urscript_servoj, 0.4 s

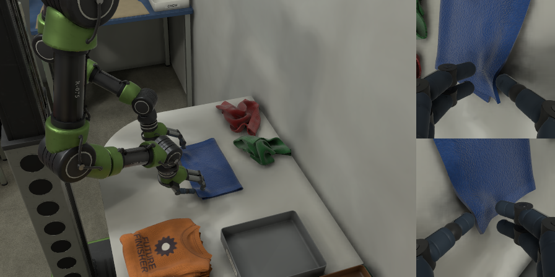R joints -29 -22 87 8 -59 29, 340 -106 46, 67 7 -74, 74 -17 65, 22, tips 0 -20 146, 12 19 147, -12 19 147. L joints -31 -23 88 8 -58 32, 331 100 47, 67 -7 -74, -74 -17 -65, 22, tips 0 20 146, 12 -19 147, -12 -19 147. Torso joints 837. Base. Camera 61 -1103 1152, 23 72 -65, 95 -30 0
servoj([-0.4986, -0.3906, 1.5200, 0.1422, -1.0265, 0.5147]) # right
rq_move(211) # right
set_thumb([0.000, -0.020, 0.146]) # right
set_index([0.012, 0.019, 0.147]) # right
set_middle([-0.012, 0.019, 0.147]) # right
servoj([-0.5483, -0.4036, 1.5303, 0.1390, -1.0167, 0.5663]) # left
rq_move(211) # left
set_thumb([0.000, 0.020, 0.146]) # left
set_index([0.012, -0.019, 0.147]) # left
set_middle([-0.012, -0.019, 0.147]) # left
set_torso([0.837])
set_base([0.000, 0.000, 0.0000])

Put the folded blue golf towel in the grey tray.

servoj([-0.5460, -0.4623, 1.6518, 0.1461, -1.1055, 0.5714]) # right
servoj([-0.5408, -0.4947, 1.6718, 0.1492, -1.0947, 0.5660]) # left
